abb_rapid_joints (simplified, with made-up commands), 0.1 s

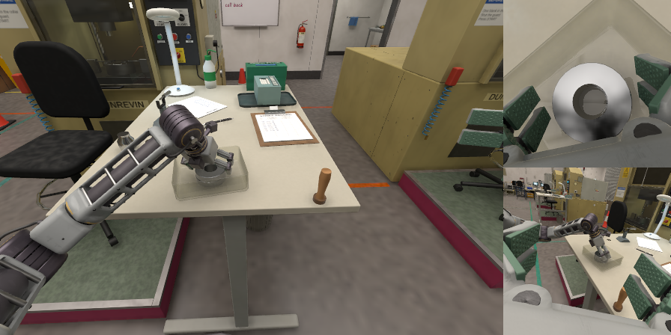R joints 24 31 26 131 -64 87 -9, 392 -224 1386, 22 97 -7, 96 -22 -14, 112. L joints 46 44 -34 113 -137 94 39, 643 239 1115, 56 -1 -83, -3 -100 0, 112. Torso joints 416. Camera 112 15 1517, 79 14 -59, 18 -98 0
T_ROB_R: MoveAbsJ [23.9,31.0,26.0,131.3,-63.6,86.7,-9.4], v10, fine, tool0;
T_ROB_R: g_MoveTo 111.9;
T_ROB_L: MoveAbsJ [45.8,43.5,-34.3,113.0,-137.1,94.2,39.2], v10, fine, tool0;
T_ROB_L: g_MoveTo 112.0;
Set_torso [416.3];

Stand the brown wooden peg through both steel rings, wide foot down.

T_ROB_L: MoveAbsJ [45.8,43.6,-34.3,113.0,-137.0,94.3,39.1], v10, fine, tool0;
